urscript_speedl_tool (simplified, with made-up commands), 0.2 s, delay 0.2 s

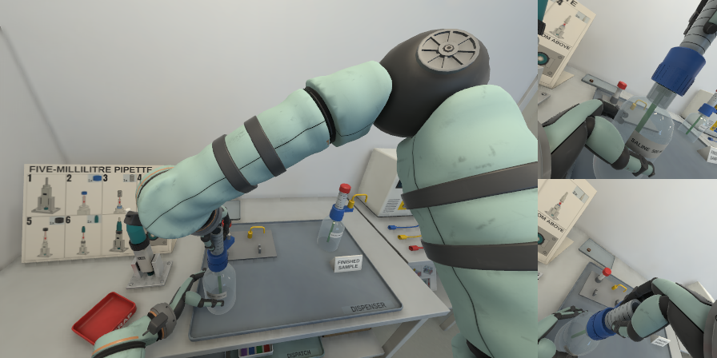R -91 309 282, 1 100 1, 24 -2 97, 20, tips 13 23 104, 18 56 105, 3 55 105. L -94 474 280, 92 26 30, 31 0 -95, 75, tips 13 3 104, 18 -86 105, 4 -83 105. Base. Head -25 18. Camera 542, 4 47 88, 100 -8 0

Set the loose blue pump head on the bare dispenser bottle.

right: speedl(in_tool([-0.001, 0.000, 0.006, 0.00, 0.00, 0.00]), a=5)
right: rq_move(238)
right: set_thumb([0.000, 0.000, 0.000])
right: set_index([0.000, 0.000, 0.000])
right: set_middle([0.000, 0.000, 0.000])
left: speedl(in_tool([0.000, 0.000, 0.000, 0.00, 0.00, 0.00]), a=5)
left: rq_move(66)
left: set_thumb([0.000, 0.000, 0.000])
left: set_index([0.000, 0.000, 0.000])
left: set_middle([0.000, 0.000, 0.000])
set_base([0.000, 0.000, 0.00])
set_head([0.00, 0.00])
